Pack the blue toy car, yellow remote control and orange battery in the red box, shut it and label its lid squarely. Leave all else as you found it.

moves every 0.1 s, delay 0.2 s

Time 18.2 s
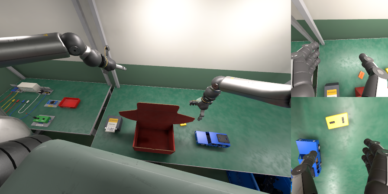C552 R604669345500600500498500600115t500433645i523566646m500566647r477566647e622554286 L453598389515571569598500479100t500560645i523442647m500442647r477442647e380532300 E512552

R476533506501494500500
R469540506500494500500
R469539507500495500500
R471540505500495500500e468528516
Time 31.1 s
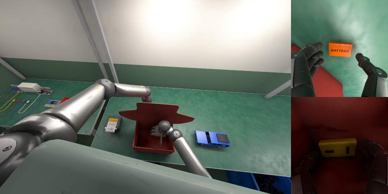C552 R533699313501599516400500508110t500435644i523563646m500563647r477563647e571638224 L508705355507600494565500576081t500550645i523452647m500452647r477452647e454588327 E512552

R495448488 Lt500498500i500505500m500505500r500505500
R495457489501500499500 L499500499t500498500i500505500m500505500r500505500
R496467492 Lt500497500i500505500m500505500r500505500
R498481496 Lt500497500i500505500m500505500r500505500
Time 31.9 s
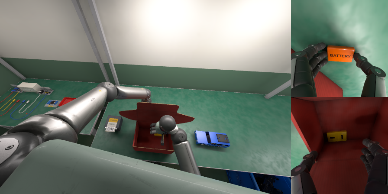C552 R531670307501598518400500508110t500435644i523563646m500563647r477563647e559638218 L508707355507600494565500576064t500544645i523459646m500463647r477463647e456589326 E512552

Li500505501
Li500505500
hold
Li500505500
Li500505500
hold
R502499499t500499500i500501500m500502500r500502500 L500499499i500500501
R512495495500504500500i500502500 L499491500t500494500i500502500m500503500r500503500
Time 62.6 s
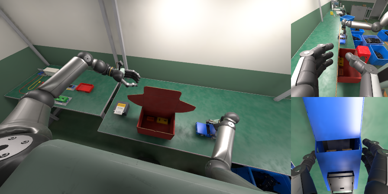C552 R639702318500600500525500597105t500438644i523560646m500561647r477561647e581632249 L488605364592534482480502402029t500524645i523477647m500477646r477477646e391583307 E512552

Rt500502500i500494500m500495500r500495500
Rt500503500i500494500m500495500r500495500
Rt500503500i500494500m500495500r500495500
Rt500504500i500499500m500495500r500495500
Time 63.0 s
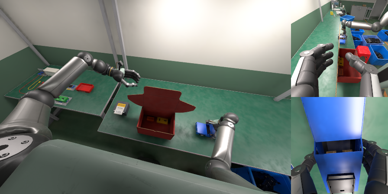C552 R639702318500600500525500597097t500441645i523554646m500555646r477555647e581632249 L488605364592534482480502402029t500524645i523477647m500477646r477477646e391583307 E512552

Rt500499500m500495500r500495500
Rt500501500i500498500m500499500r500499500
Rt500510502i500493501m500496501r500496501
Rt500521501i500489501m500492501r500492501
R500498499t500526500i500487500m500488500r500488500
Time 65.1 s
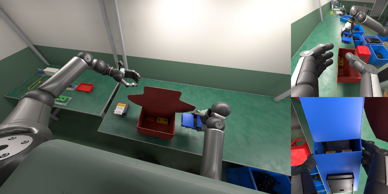C552 R592661320502599515522485596090t500444645i523551647m500552647r477552647e568638232 L488605364592534482480502402029t500524645i523477647m500477646r477477646e391583307 E512552

R450493509502499500500
R450495509
R450496510501499500500
R450497510
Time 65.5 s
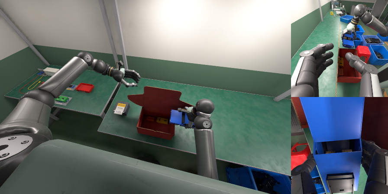C552 R570657324503598518520482596090t500444645i523551647m500552647r477552647e569638233 L488605364592534482480502402029t500524645i523477647m500477646r477477646e392583307 E512552

R450498509501499500500
R449499508
R450501508500499500500
R451503507
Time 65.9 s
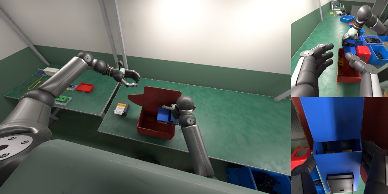C552 R548656329504598519519480596090t500444645i523551647m500552647r477552647e569636241 L488605364592534482480502402029t500524645i523477647m500477646r477477646e392583307 E512552

R459504505
R469503503500500500500
R483501501
hold
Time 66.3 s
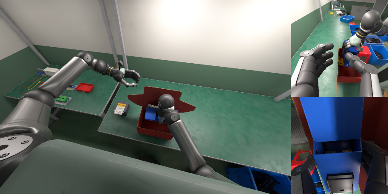C552 R528658332504598519519481596090t500444645i523551647m500552647r477552647e566635248 L488605364592534482480502402029t500524645i523477647m500477646r477477646e392583307 E512552

R501499499
R501499499500500501500
hold
R501499498
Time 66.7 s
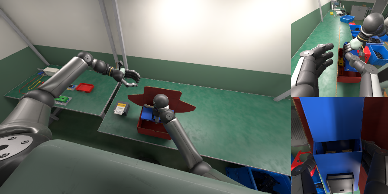C552 R526659332504598519519481596090t500444645i523551647m500552647r477552647e565635249 L488605364592534482480502402029t500524645i523477647m500477646r477477646e392583307 E512552

R502504496498500500500
R503510494496500501500
R503520494493500502500
R503529495491500502500
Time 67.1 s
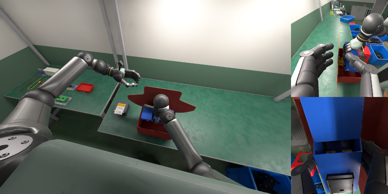C552 R526661331504599516519483597090t500444645i523551647m500552647r477552647e564635248 L488605364592534482480502402029t500524645i523477647m500477646r477477646e392583307 E512552

R502535497491500502500
R501538498492500502500
R500538496495500501500
R500537494498500500500
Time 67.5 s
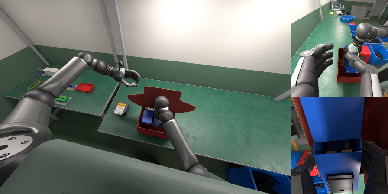C552 R526674330500600503519497598090t500444645i523551647m500552647r477552647e557635246 L488605364592534482480502402029t500524645i523477647m500477646r477477646e392583307 E512552

R500535494
R500533495
R500527497
R500520499
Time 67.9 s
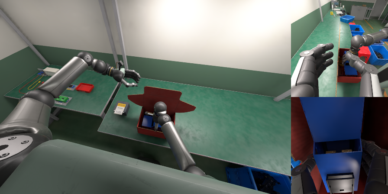C552 R526691327500600500519500598090t500444645i523551647m500552647r477552647e556636243 L488605364592534482480502402029t500524645i523477647m500477646r477477646e392583307 E512552

R500514499
R501509499t500519500i500489500m500490500r500490500
R501503499t500506500i500496500m500496500r500496500
Rt500499500i500501500m500501500r500501500
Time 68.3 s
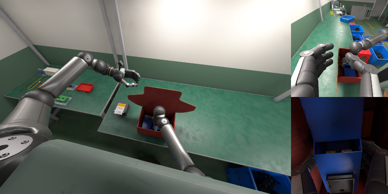C552 R526700327500600500519500598090t500444645i523551647m500552647r477552647e556636243 L488605364592534482480502402029t500524645i523477647m500477646r477477646e392583307 E512552

hold
Ri500501500m500501500r500501500
Rt500500501i500501500m500501500r500501500
Rt500498500i500503500m500503500r500503500
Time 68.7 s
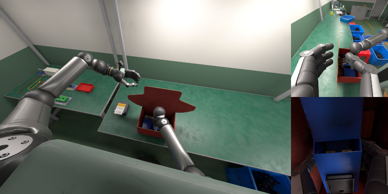C552 R526701327500600500519500598094t500441645i523553646m500553647r477553647e556636243 L488605364592534482480502402029t500524645i523477647m500477646r477477646e392583307 E512552

Rt500495500i500507500m500506500r500507500
Rm500506500r500506500
hold
hold
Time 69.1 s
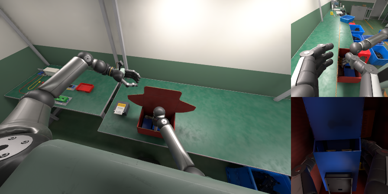C552 R526701327500600500519500598101t500438645i523557647m500557647r477558647e556636243 L488605364592534482480502402029t500524645i523477647m500477646r477477646e392583307 E512552

Rt500501500
hold
Rt500501500
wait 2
R501486499 L501515494
R501470499 L501528490500499500500
R500456499502500500500 L501521492
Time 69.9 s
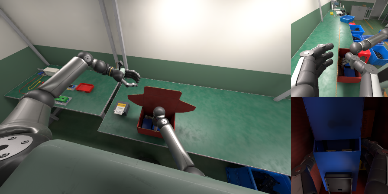C552 R526700327500600500519500598103t500438645i523560647m500560647r477560647e556636243 L488606364592534482480502402029t500524645i523477647m500477646r477477646e392584306 E512552

R500448499505500499500t500502500i500498500m500499500r500499500
R502447499509500499500t500505500i500494500m500495500r500495500
R502452499512501499500t500508500i500491500m500492500r500492500
R502467498515503501500t500511500i500489500m500489500r500489500 L501499498
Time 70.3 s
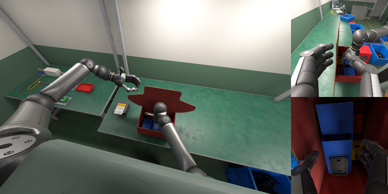C552 R526680328501600506519494598102t500439645i523559646m500559647r477559647e561636242 L488614362592534482481502402029t500524645i523477647m500477646r477477646e391586305 E512552

R503482498516504504500t500509500i500489500m500489500r500489500
R504489496517505506500t500507500i500489500m500488500r500489500
R506491494517505507500t500506500i500489500m500489500r500489500
R508493492517504508500t500506500i500489500m500488500r500488500
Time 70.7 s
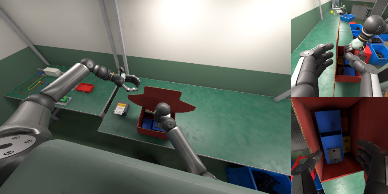C552 R527668328499596528524473593080t500449645i523546646m500547647r477547647e572637236 L488614362592534482480502402029t500524645i523477647m500477646r477477646e391586304 E512552

R510494492517504509500t500508500i500488500m500488500r500488500
R512493492516504510500t500509500i500488500m500488500r500488500
R513491491516504511500t500509500i500495500m500495500r500495500
R516487491516503511500t500510500i500495500m500495500r500495500
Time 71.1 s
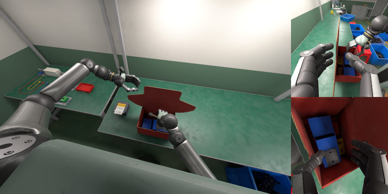C552 R530665326490585551535455582059t500456645i523533647m500533647r477533647e580636219 L488614362592534482481502402029t500524645i523477647m500477646r477477646e391586305 E512552

R520484493514503512500t500511500e474493448
R522482496511502513500t500502500i500499500m500498500r500498500e496493471
R522481498508500513500t500508498i500494499m500494499r500494499e520494491
R525479500506498514500t500503500i500499500m500499500r500499500e536495504
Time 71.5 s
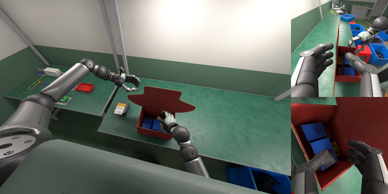C552 R537658324479570569548446569043t500466645i523527647m500527647r477527647e573634198 L488613362592534482481502402029t500524645i523477647m500477646r477477646e391586305 E512552

R529475502503496516500t500505500e547494516
R532472504501494517500t500506499i500498500m500498500r500498500e555490524
R533471506499493518500t500501500i500501500m500501500r500501500
R535470508498493518500t500501500
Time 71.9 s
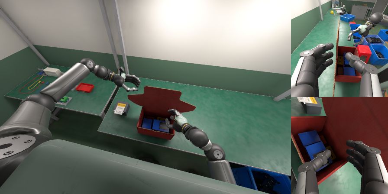C552 R548648325463558573557452567036t500471645i523525646m500525647r477525647e591631202 L488613362592534482481502402029t500524645i523477647m500477646r477477646e391586305 E512552

R534471511497493518500
R533474514497492518500
R533478517497492518500
R532482520496493518500
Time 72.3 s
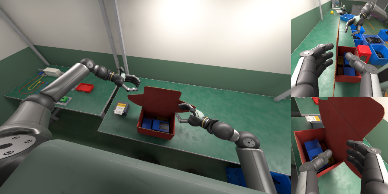C552 R562636329442548566561470574035t500472645i523526646m500526647r477526647e609624214 L488614362592534482481502402029t500524645i523477647m500477646r477477646e390586305 E512552

R529487523496493517500e527480535
R527491523496493516500e524479536
R522495520497495513500e515485532
R513497514498497510500e510489524
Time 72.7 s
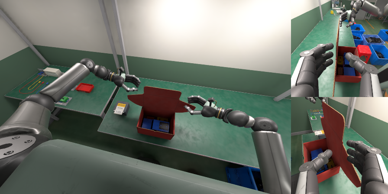C552 R575629339425534557557491581035t500472645i523526646m500526647r477526647e620616228 L488614362592534482481502402029t500524645i523477647m500477646r477477646e390586305 E512552

R506498506
hold
hold
hold
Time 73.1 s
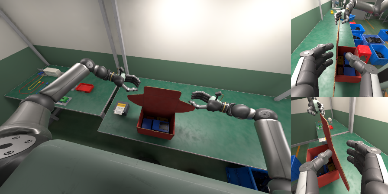C552 R580627344419526553555501584035t500472645i523526646m500526647r477526647e622613234 L488614362592534482481502402029t500524645i523477647m500477646r477477646e390586304 E512552

hold
hold
R499499500 L501500499
hold
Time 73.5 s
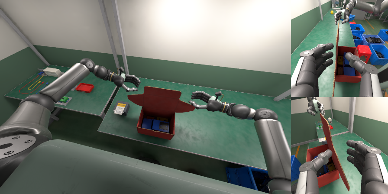C552 R580628344419526553555500584035t500472645i523526646m500526647r477526647e622613234 L488614362592534482481502402029t500524645i523477647m500477646r477477646e390586304 E512552

L501499498
hold
L500499499
L500499499
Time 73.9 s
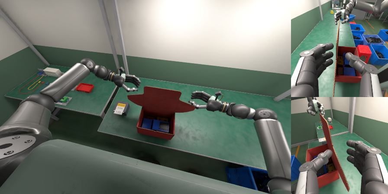C552 R580627344419526553555500584035t500472645i523526646m500526647r477526647e622613234 L488614362592534482481502402029t500524645i523477647m500477646r477477646e390586304 E512552

L505500499502500500500
L513502499505500500500
L520504499506500499500
L525506499507500498500
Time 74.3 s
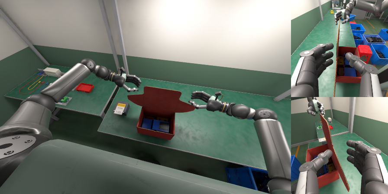C552 R580627344419526553555500584035t500472645i523526646m500526647r477526647e622613234 L491614362592535483480505402029t500524645i523477647m500477646r477477646e391587305 E512552

L526508497505500499500
L525508496t500499500i500501500
L524508495t500496500i500505500m500503500r500504500
L521507495t500495500i500505500m500504500
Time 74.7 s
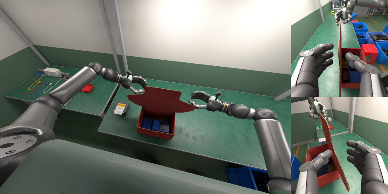C552 R580627344419526553555500584035t500472645i523526646m500526647r477526647e622613234 L502618362593534485480512403029t500524645i523477647m500477646r477477646e396592306 E512552

L516506495i500505500r500504500
L511503497t500495500i500505500m500504500r500504500
L506501498t500496500i500505500m500504500r500504500
Lt500496500i500506499m500504500r500504500
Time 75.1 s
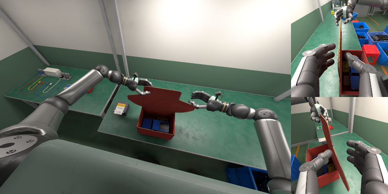C552 R580627344419526553555500584035t500472645i523526646m500526647r477526647e622613234 L509621361593534485480512403020t500519645i523483647m500481646r477481646e400595307 E512552

Lt500496500i500506499m500504500r500504500
Lt500496500i500505500m500504500r500504500
Lt500496500i500504500m500504500r500504500
Lt500496500i500504500m500504500r500504500
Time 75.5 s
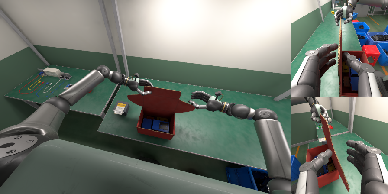C552 R580627344419526553555500584035t500472645i523526646m500526647r477526647e622613234 L510621361593534486480512403011t500515645i523489646m500486646r477486646e400595307 E512552

Lt500496500i500505500m500504500r500504500
Lt500498500i500500501m500504500r500504500
Lt500501500i500499500m500504500r500504500
L499499498m500504500r500504500
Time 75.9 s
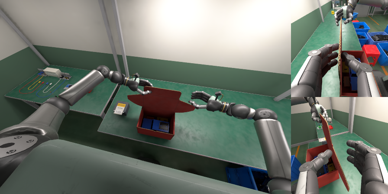C552 R580627344419526553555500584035t500472645i523526646m500526647r477526647e622613234 L510621361593534486481512403004t500512645i523491647m500490646r477491646e400595307 E512552

Li500500499m500504500r500504500
Lt500493497i500505498m500502499r500502499
Lt500485493i500509496m500505497r500505497
Lt500478489i500513495m500509495r500508495
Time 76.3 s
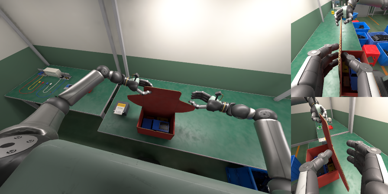C552 R580627344419526553555500584035t500472645i523526646m500526647r477526647e622613234 L510621360593534486481512403001t500512645i523491647m500494646r477495646e400595307 E512552

L499499498502500499500
L499499496507500498500t500481490
L498500495511500498500m500509496
R499499498 L498500493515500497500i500513494
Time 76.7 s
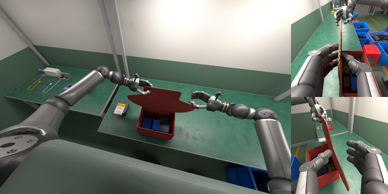C552 R580628344419526553555500584035t500472645i523526646m500526647r477526647e622613234 L510621360593534487481516403000t500509644i523492646m500494646r477496645e399596306 E512552

L498501492518500497500
L497501492519500496500
L497502492519500496500
L498502492519501496500i500517493r500504499
